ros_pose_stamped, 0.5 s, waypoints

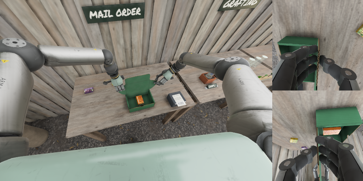R 624 -237 169, -10 70 -70, -99 -15 -1, 0, tips 0 -9 144, 23 4 145, 0 8 147, -23 7 147. L 576 69 188, 2 -13 -99, 99 15 0, 0, tips 0 9 145, 23 -8 146, 0 -8 146, -23 -7 146. Base. Head -6 55. Camera 130 -9 782, 57 -6 -82, -10 -99 0
right_pose: {position: {x: 0.6245, y: -0.2371, z: 0.1685}, orientation: {x: -0.702, y: 0.599, z: 0.289, w: 0.256}}
right_gripper: {position: 0.0000}
right_thumb: {thumb_x: 0.0000, thumb_y: -0.0085, thumb_z: 0.1444}
right_index: {index_x: 0.0230, index_y: 0.0044, index_z: 0.1454}
right_middle: {middle_x: 0.0000, middle_y: 0.0080, middle_z: 0.1466}
right_ring: {ring_x: -0.0230, ring_y: 0.0074, ring_z: 0.1467}
left_pose: {position: {x: 0.5762, y: 0.0687, z: 0.1877}, orientation: {x: 0.651, y: 0.756, z: -0.044, w: 0.052}}
left_gripper: {position: 0.0000}
left_thumb: {thumb_x: 0.0000, thumb_y: 0.0094, thumb_z: 0.1447}
left_index: {index_x: 0.0230, index_y: -0.0075, index_z: 0.1465}
left_middle: {middle_x: 0.0000, middle_y: -0.0075, middle_z: 0.1465}
left_ring: {ring_x: -0.0230, ring_y: -0.0073, ring_z: 0.1463}
base: {forward: 0.0000, left: 0.0000, turn_left: 0.000}
head: {pan: -0.104, tilt: 0.957}

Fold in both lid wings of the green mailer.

right_pose: {position: {x: 0.6003, y: -0.2333, z: 0.1673}, orientation: {x: -0.573, y: 0.719, z: 0.279, w: 0.278}}
right_thumb: {thumb_x: 0.0000, thumb_y: -0.0010, thumb_z: 0.1416}
right_index: {index_x: 0.0230, index_y: 0.0025, index_z: 0.1448}
right_middle: {middle_x: 0.0000, middle_y: 0.0021, middle_z: 0.1446}
right_ring: {ring_x: -0.0230, ring_y: 0.0014, ring_z: 0.1446}
left_pose: {position: {x: 0.5600, y: 0.0608, z: 0.1876}, orientation: {x: 0.476, y: 0.877, z: -0.034, w: 0.062}}
left_thumb: {thumb_x: 0.0000, thumb_y: 0.0021, thumb_z: 0.1418}
left_index: {index_x: 0.0230, index_y: -0.0030, index_z: 0.1450}
left_middle: {middle_x: 0.0000, middle_y: -0.0039, middle_z: 0.1453}
left_ring: {ring_x: -0.0230, ring_y: -0.0033, ring_z: 0.1443}
base: {forward: -0.0006, left: 0.0001, turn_left: 0.000}
